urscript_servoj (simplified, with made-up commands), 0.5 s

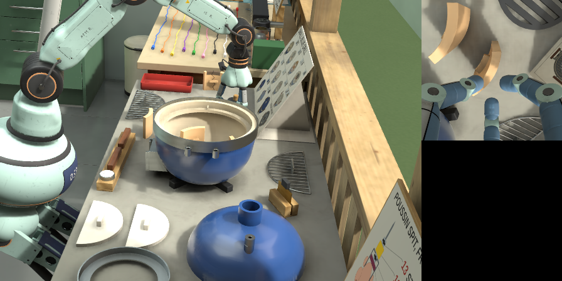R joints -14 26 84 -2 59 12, 520 131 107, 0 1 -100, 100 5 0, 23, tips 0 -19 147, 17 10 146, -17 10 146. Torso joints 160. Base. Camera 482 -1634 901, -1 89 -46, 100 5 6
servoj([-0.2403, 0.4556, 1.4594, -0.0405, 1.0359, 0.2029])
rq_move(214)
set_thumb([0.000, -0.019, 0.147])
set_index([0.017, 0.010, 0.146])
set_middle([-0.017, 0.010, 0.146])
set_torso([0.160])
set_base([0.000, 0.000, 0.0000])

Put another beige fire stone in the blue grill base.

servoj([-0.2378, 0.4698, 1.4768, -0.0389, 1.0012, 0.2005])
rq_move(208)
set_thumb([0.000, -0.021, 0.146])
set_index([0.018, 0.011, 0.146])
set_middle([-0.018, 0.011, 0.146])
